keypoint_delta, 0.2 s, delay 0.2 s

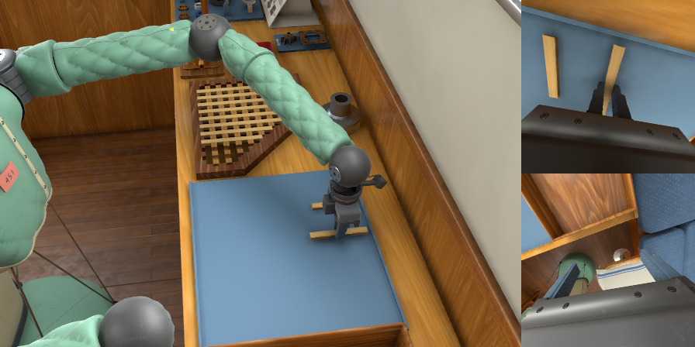R -146 797 329, 0 100 0, 2 0 -100, 110. L 186 1001 830, 0 100 0, 13 0 -99, 15. Base. Camera 1871, 0 70 71, 100 0 0

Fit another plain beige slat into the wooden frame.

R500500500 L475459525498500515502500486
